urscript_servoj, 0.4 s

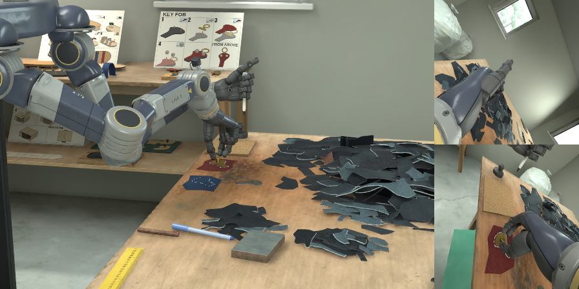R joints -9 67 -67 67 55 -64 7, 488 202 28, 0 0 -100, 47 88 0, 22, tips 15 30 123, 24 67 125, 6 67 125, -10 40 65, -22 39 59. L joints 8 28 49 89 79 -71 20, 551 376 207, 58 -77 28, -78 -62 -7, 0, tips 66 -94 80, 23 -47 59, 5 -44 53, -12 -42 47, -29 -42 45. Torso joints 424. Base. Camera 851 -1585 532, -19 95 -25, 98 20 0
servoj([-0.1602, 1.1748, -1.1656, 1.1686, 0.9587, -1.1142, 0.1306]) # right
rq_move(197) # right
set_thumb([0.015, 0.030, 0.123]) # right
set_index([0.024, 0.067, 0.125]) # right
set_middle([0.006, 0.067, 0.125]) # right
set_ring([-0.010, 0.040, 0.065]) # right
set_little([-0.022, 0.039, 0.059]) # right
servoj([0.1395, 0.4842, 0.8531, 1.5605, 1.3796, -1.2398, 0.3482]) # left
rq_move(255) # left
set_thumb([0.066, -0.094, 0.080]) # left
set_index([0.023, -0.047, 0.059]) # left
set_middle([0.005, -0.044, 0.053]) # left
set_ring([-0.012, -0.042, 0.047]) # left
set_little([-0.029, -0.042, 0.045]) # left
set_torso([0.424])
set_base([0.000, 0.000, 0.0000])

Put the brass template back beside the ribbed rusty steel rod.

servoj([-0.1562, 1.1765, -1.1916, 1.1582, 0.9732, -1.0931, 0.1283]) # right
rq_move(198) # right
set_thumb([0.015, 0.030, 0.124]) # right
set_index([0.024, 0.064, 0.125]) # right
set_middle([0.006, 0.064, 0.125]) # right
set_ring([-0.010, 0.040, 0.066]) # right
set_little([-0.021, 0.039, 0.059]) # right
servoj([0.1402, 0.4856, 0.8523, 1.5626, 1.3777, -1.2402, 0.3516]) # left
set_thumb([0.064, -0.095, 0.080]) # left
set_index([0.023, -0.048, 0.056]) # left
set_middle([0.005, -0.046, 0.053]) # left
set_ring([-0.012, -0.044, 0.046]) # left
set_little([-0.030, -0.043, 0.045]) # left
set_torso([0.423])
set_base([0.000, 0.000, -0.0001])
